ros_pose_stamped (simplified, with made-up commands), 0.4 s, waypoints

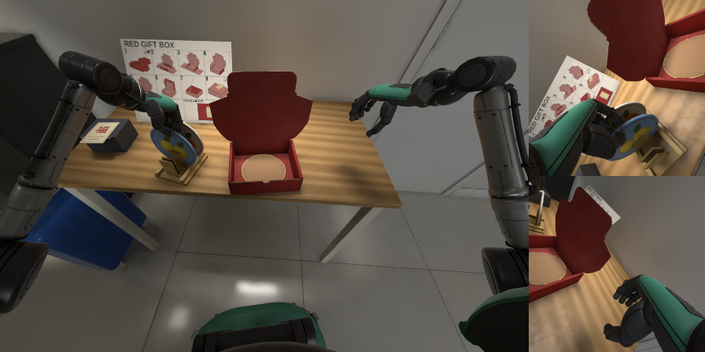R 545 -331 955, 16 7 -99, 92 35 17, 47, tips 15 16 124, 21 78 125, 4 77 125, -12 78 121, -28 80 109. L 613 201 914, 9 20 -98, -83 56 3, 0, tips 19 -42 122, 27 -57 124, 1 -54 124, -13 -53 122, -27 -55 109. Base. Camera 158 -10 1245, 63 -9 -77, -12 -99 2
right_pose: {position: {x: 0.5452, y: -0.3309, z: 0.9550}, orientation: {x: 0.563, y: 0.822, z: 0.073, w: 0.045}}
right_gripper: {position: 0.0466}
right_thumb: {thumb_x: 0.0150, thumb_y: 0.0159, thumb_z: 0.1242}
right_index: {index_x: 0.0208, index_y: 0.0778, index_z: 0.1250}
right_middle: {middle_x: 0.0044, middle_y: 0.0773, middle_z: 0.1253}
right_ring: {ring_x: -0.0122, ring_y: 0.0781, ring_z: 0.1214}
right_little: {little_x: -0.0279, little_y: 0.0798, little_z: 0.1091}
left_pose: {position: {x: 0.6131, y: 0.2007, z: 0.9140}, orientation: {x: -0.466, y: 0.878, z: 0.065, w: 0.088}}
left_gripper: {position: 0.0000}
left_thumb: {thumb_x: 0.0186, thumb_y: -0.0416, thumb_z: 0.1221}
left_index: {index_x: 0.0268, index_y: -0.0574, index_z: 0.1243}
left_middle: {middle_x: 0.0009, middle_y: -0.0537, middle_z: 0.1244}
left_ring: {ring_x: -0.0127, ring_y: -0.0528, ring_z: 0.1221}
left_little: {little_x: -0.0272, little_y: -0.0546, little_z: 0.1094}
base: {forward: 0.0000, left: 0.0000, turn_left: 0.000}

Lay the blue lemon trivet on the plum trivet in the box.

right_pose: {position: {x: 0.5451, y: -0.3308, z: 0.9549}, orientation: {x: 0.563, y: 0.822, z: 0.073, w: 0.045}}
right_gripper: {position: 0.0468}
right_thumb: {thumb_x: 0.0150, thumb_y: 0.0157, thumb_z: 0.1242}
right_index: {index_x: 0.0207, index_y: 0.0780, index_z: 0.1251}
right_ring: {ring_x: -0.0122, ring_y: 0.0782, ring_z: 0.1214}
right_little: {little_x: -0.0279, little_y: 0.0799, little_z: 0.1091}
left_pose: {position: {x: 0.6107, y: 0.1960, z: 0.9337}, orientation: {x: -0.466, y: 0.878, z: 0.066, w: 0.087}}
left_thumb: {thumb_x: 0.0196, thumb_y: -0.0746, thumb_z: 0.1021}
left_index: {index_x: 0.0198, index_y: -0.0384, index_z: 0.1153}
left_middle: {middle_x: 0.0048, middle_y: -0.0399, middle_z: 0.1171}
left_ring: {ring_x: -0.0117, ring_y: -0.0478, ring_z: 0.1201}
left_little: {little_x: -0.0272, little_y: -0.0545, little_z: 0.1094}
